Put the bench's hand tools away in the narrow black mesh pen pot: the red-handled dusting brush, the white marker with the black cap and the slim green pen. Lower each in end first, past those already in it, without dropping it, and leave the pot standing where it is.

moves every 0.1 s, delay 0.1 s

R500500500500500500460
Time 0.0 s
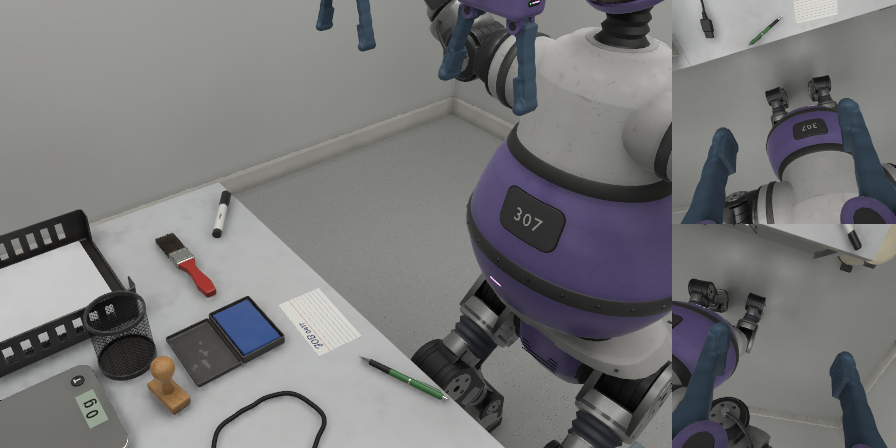C537 R504590498500600500441500581100e524553574 L543577416500600500441500581100e613537381

R501506505500503499500
R501514514500507497500
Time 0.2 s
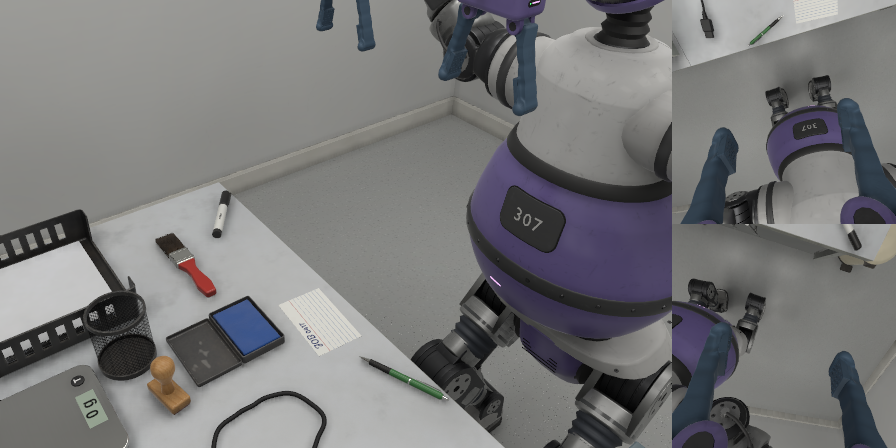C537 R504591499500600500442500581090e524553574 L543577416500600500441500581100e613537381

R500523523499511496500
R500530529499513496500
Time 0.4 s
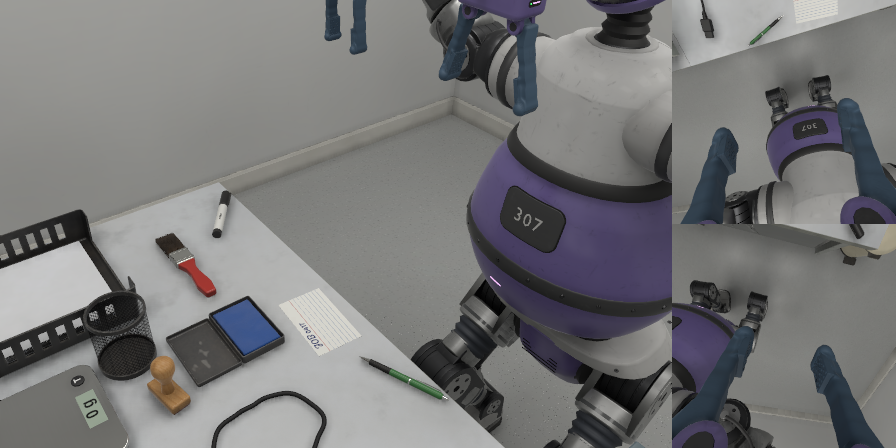C537 R504594503503600500447502585060e524556577 L543577416500600500441500581100e613537381

R499535531499514495500
R498537531500515495500e495557525
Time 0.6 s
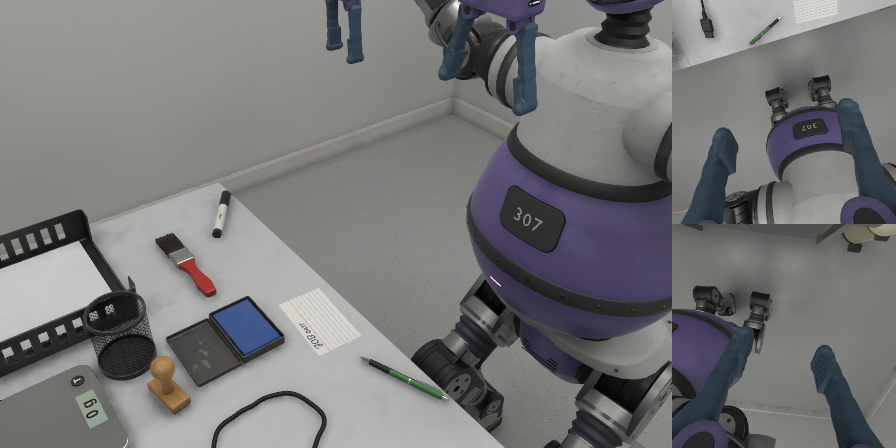C537 R504602510506600498457504590060e523566583 L543577416500600500441500581100e613537381

R497533526500513496500e494557517
R496523516500508497500e491548508
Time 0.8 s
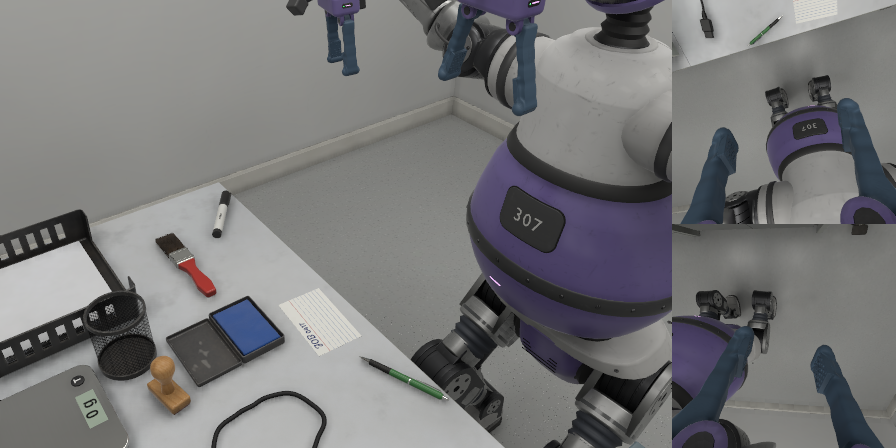C537 R504610516510599496467507594060e521579589 L543577416500600500441500581100e613537381

R496517510501505498500e499524505
R496515509501505498500e514497508
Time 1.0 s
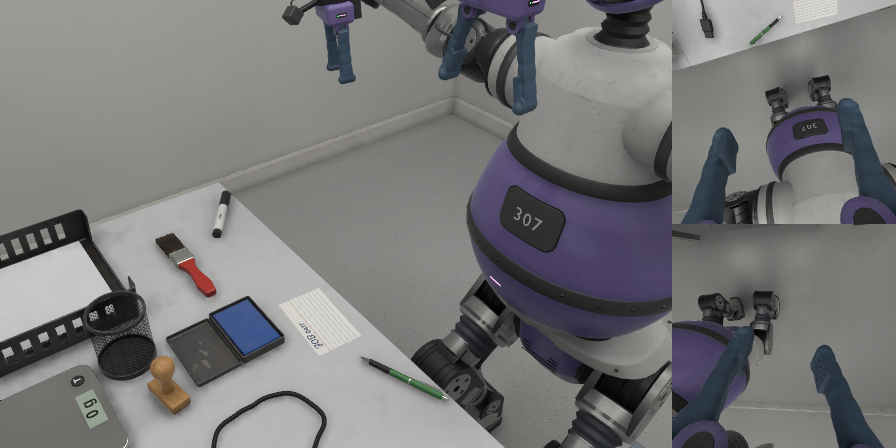C537 R503615519512599495472508596060e519591591 L543577416500600500441500581100e613537381

R496515510501505498500e523483511
R495517510500506498500e524481509
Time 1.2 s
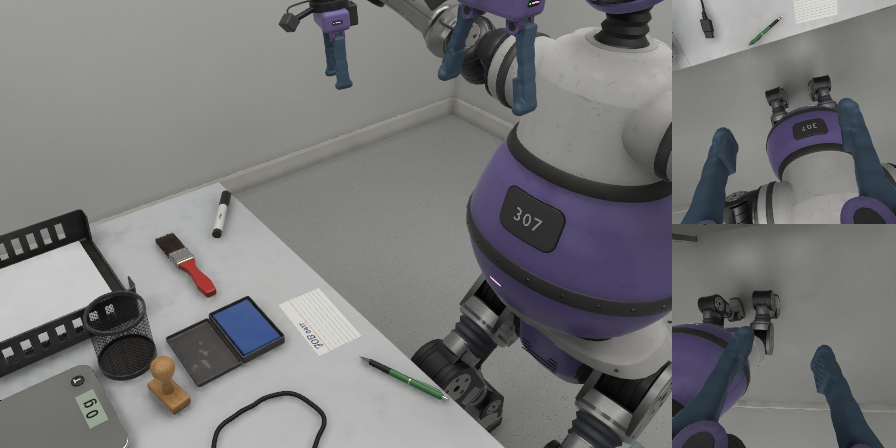C537 R502618521513599495476508597060e522591593 L543577416500600500441500581100e613537381

R488526509499509497500e519485506
R479536508499513496500
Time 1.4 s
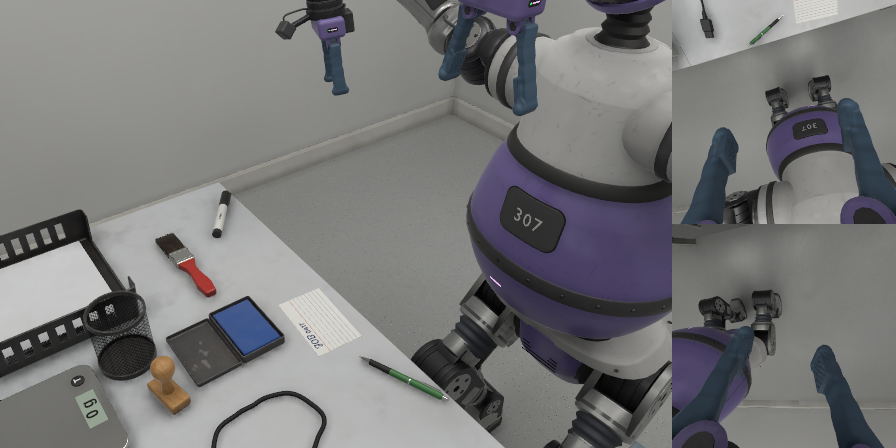C537 R500622523515599494482508598060e527587595 L543577416500600500441500581100e613537381

R470538500500515496500
R465533489500515496500
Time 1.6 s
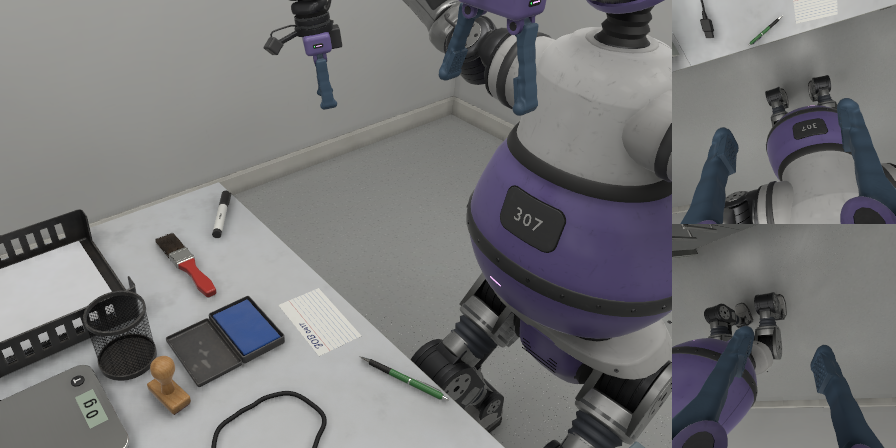C537 R495631524518598492493509599060e529585596 L543576416500600500441500581100e613537381

R463527478499514495500
R463521471499514495500
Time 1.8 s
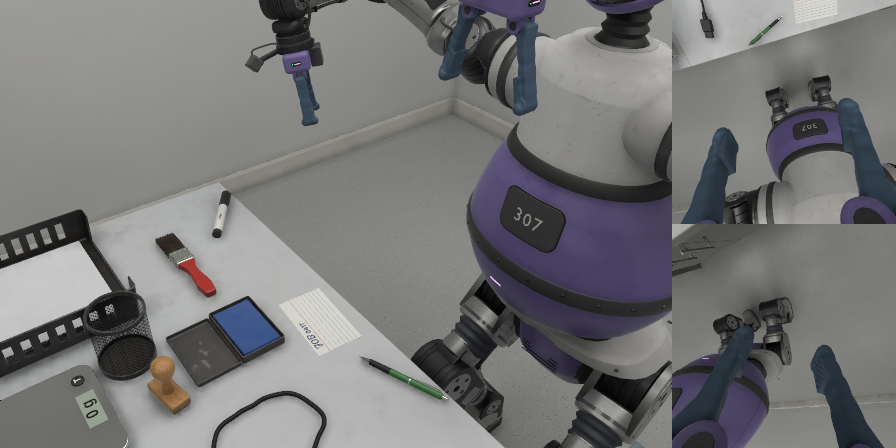C537 R487638521520597490504510599060e523589593 L543577416500600500441500581100e613537381

R463516466499515496500e456565465
R464512463499516496500e462555459
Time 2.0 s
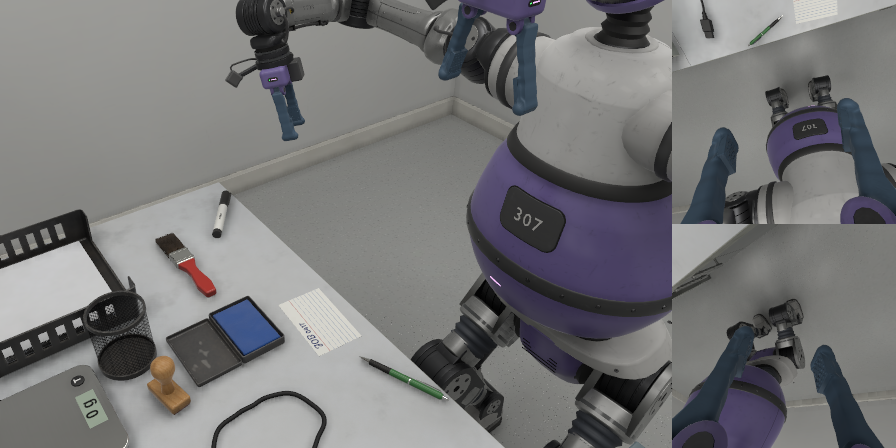C537 R478642514524596487516510598060e513602588 L543577416500600500441500581100e613537381

R465509460499515496500e467536457
R466507459499515495500e471519458
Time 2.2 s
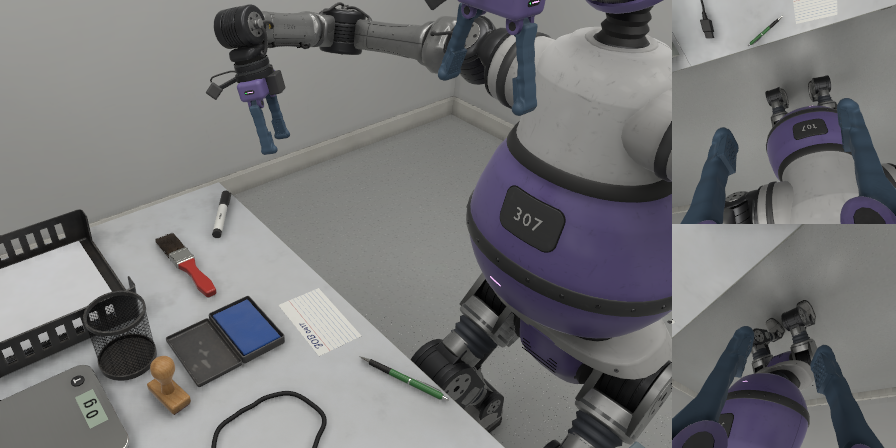C537 R471645506525595483528510596060e504615579 L543577416500600500441500581100e613537381

R467506459499515495500e474508459
R467506459499515496500e477507458
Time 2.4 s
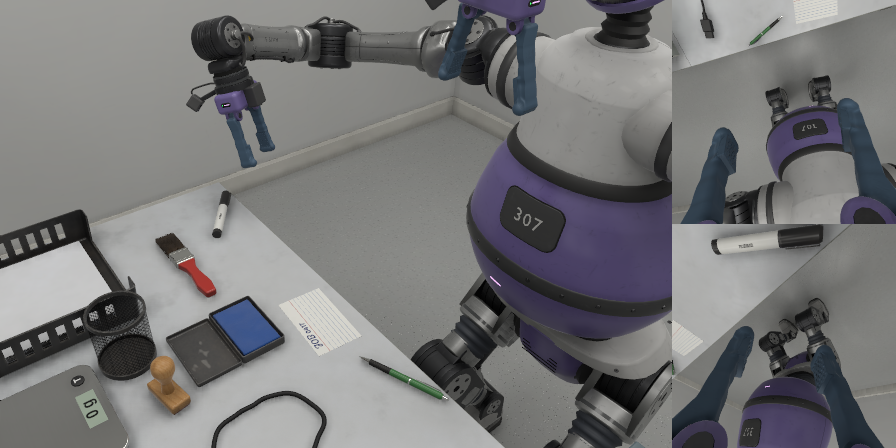C537 R463647497527594479539509592060e498619569 L543577416500600500441500581100e613537381

R467506458499515496500
R468507457499515496500
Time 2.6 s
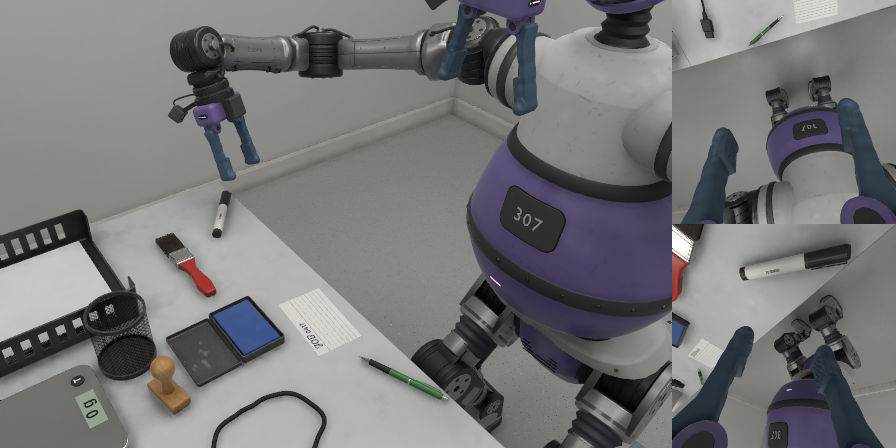C537 R456648488528593476549507587060e493621560 L543577416500600500441500581100e613537381

R469509457499515496500
R469511458499516496500
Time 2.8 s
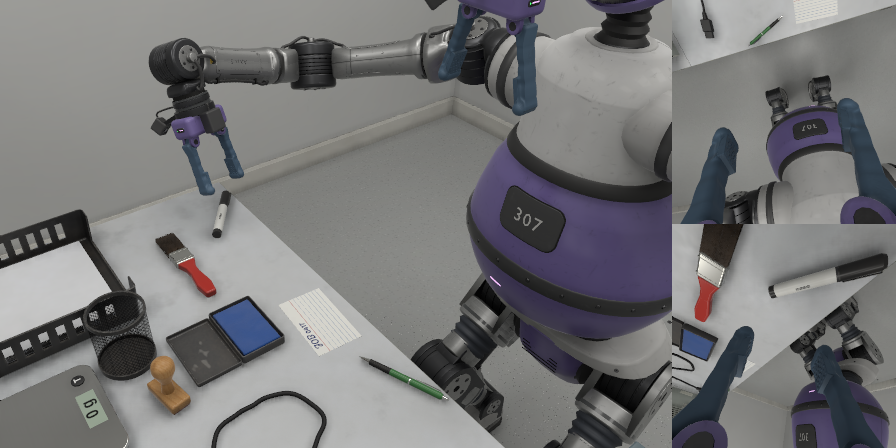C537 R449651479529592473559505581060e489623550 L543577416500600500441500581100e613537381

R471513461499516496500
R473514465499515496500
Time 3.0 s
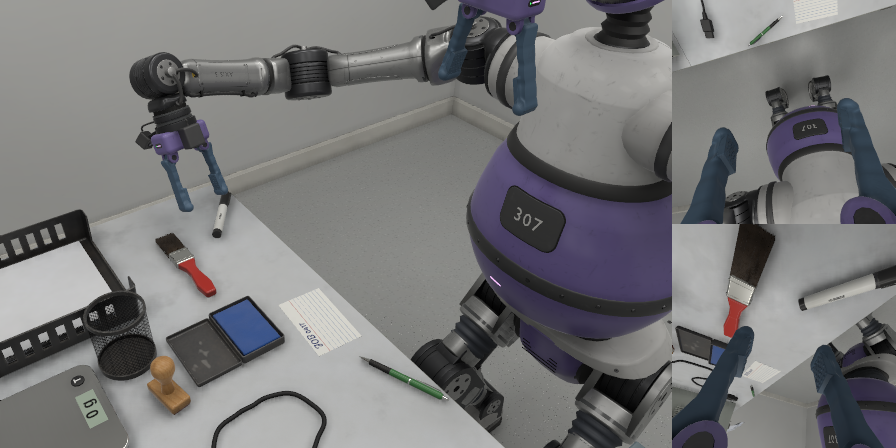C537 R442653470529590469568503573060e486623539 L543577416500600500441500581100e613537381

R479513473499513496500
R486511480498511497500
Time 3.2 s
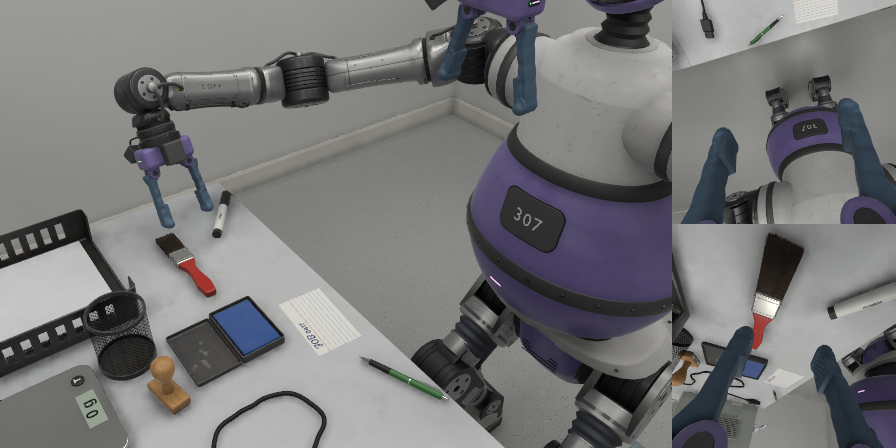C537 R436657464529589466576501565060e485623530 L543577416500600500441500581100e613537381

R492507489
R497502496500502500500
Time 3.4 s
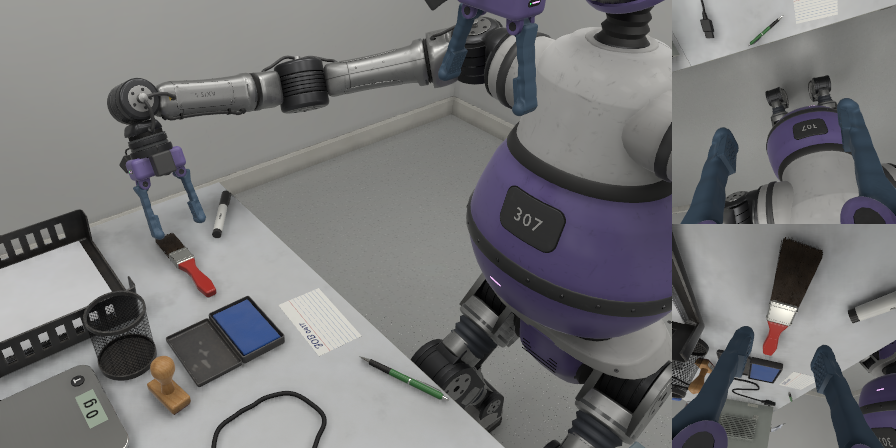C537 R434659460528588463580500560060e484622525 L543577416500600500441500581100e613537381

hold
hold
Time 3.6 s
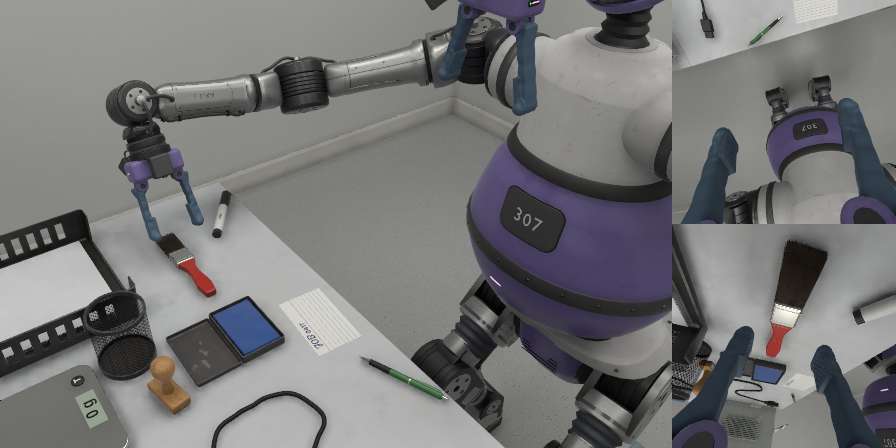C537 R433659460528588463581500559060e484622523 L543577416500600500441500581100e613537381

R499510499
R498520498
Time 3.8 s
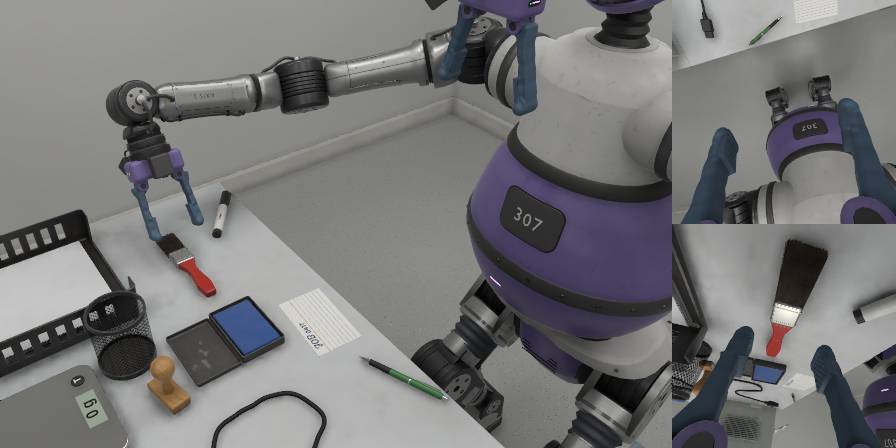C537 R433660460528588462581500559060e484622523 L543577416500600500441500581100e613537381

R499524498
R499523499
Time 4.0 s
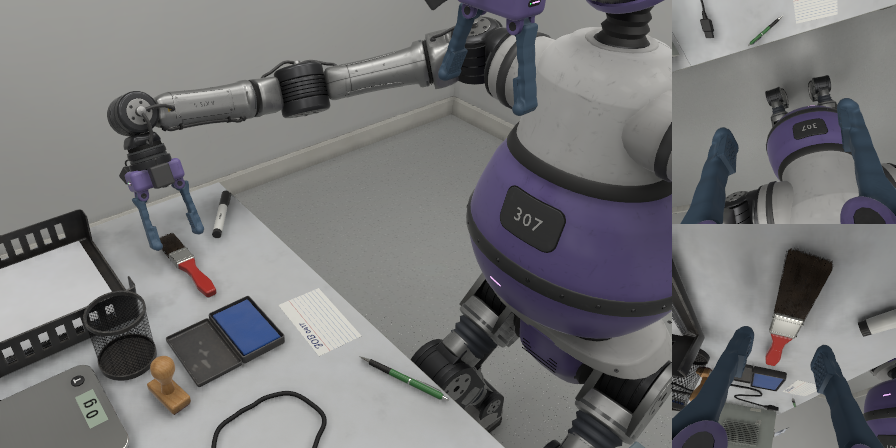C537 R433665459528588463581500559060e485624523 L543577416500600500441500581100e613537381

R500518500
R500511500
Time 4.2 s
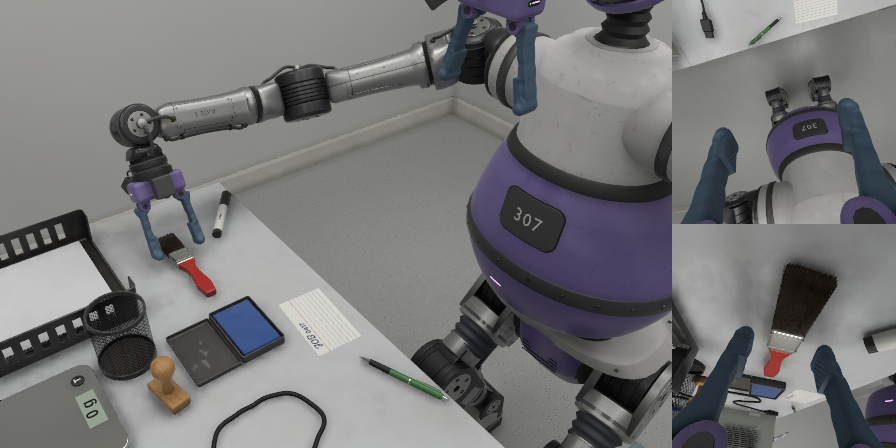C537 R433670459528588463581500559060e485625522 L543577416500600500441500581100e613537381

R500506500
R500504500
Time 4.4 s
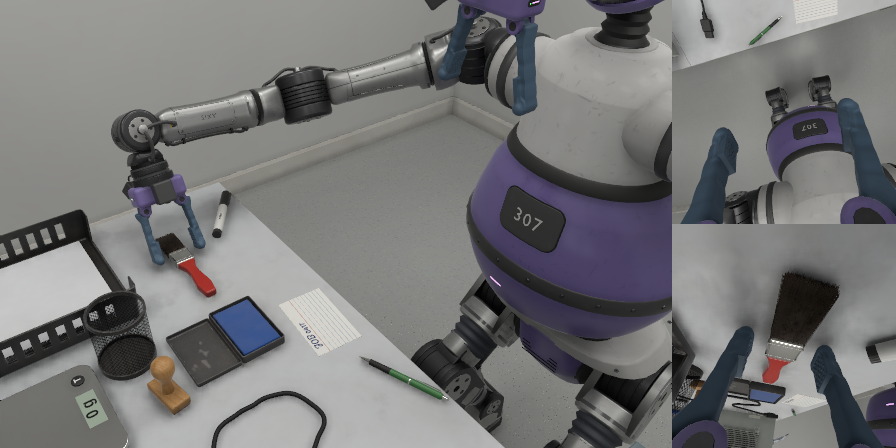C537 R433672459528588462581500559060e485626522 L543577416500600500441500581100e613537381

hold
hold
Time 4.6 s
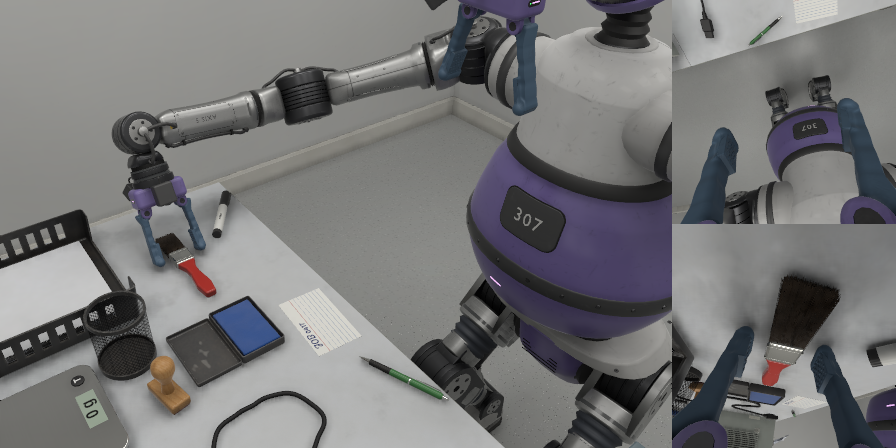C537 R433673459528588463581500559060e485627522 L543577416500600500441500581100e613537381

R500499500499500500460
R500499500499500500460
